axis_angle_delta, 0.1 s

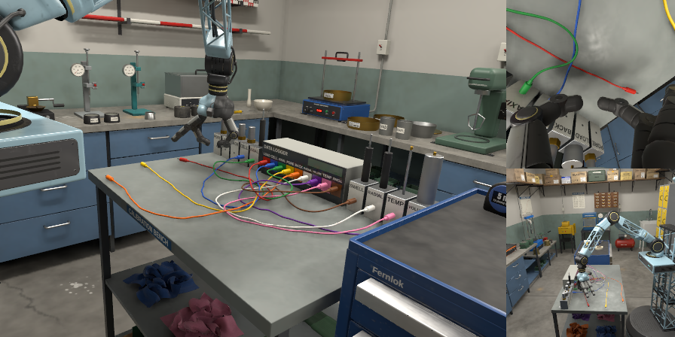R 787 227 925, 4 11 -99, -51 86 8, 23, tips 0 -25 158, 30 125 157, 0 21 160, -30 125 157. Base. Camera -106 -686 1242, 74 61 -29, 65 -76 6

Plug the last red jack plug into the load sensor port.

position: -0.8 2.1 0.3; rotation: -0.06 0.04 1.00 16.0; gripper: 2.3; thumb: 0.0 0.0 0.0; index: 0.0 0.0 0.0; middle: 0.0 0.0 0.0; ring: 0.0 0.0 0.0
base: 0.0 0.0 0.0
